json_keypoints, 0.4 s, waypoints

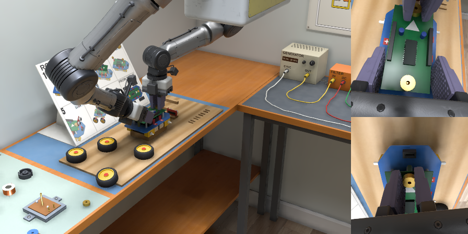R 339 -70 946, 0 0 -100, -99 -16 0, 16. L 341 22 941, -1 -82 -58, -100 1 0, 63. Base. Camera -602 1199 1672, 51 -74 -44, -83 -56 -1
{"right": {"points": [338.8, -69.6, 1066.0, 357.0, -66.8, 946.0, 321.1, -72.7, 946.0]}, "left": {"points": [342.3, 120.0, 1010.4, 299.0, 22.8, 941.0, 382.1, 21.6, 940.7]}, "base": [0.0, 0.0, 0.000]}

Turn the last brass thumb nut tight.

{"right": {"points": [338.8, -69.5, 1066.0, 349.0, -70.5, 946.1, 329.1, -68.9, 946.0]}, "left": {"points": [341.8, 120.8, 1010.0, 306.0, 23.2, 941.0, 374.3, 22.2, 940.8]}, "base": [0.1, 0.0, 0.000]}
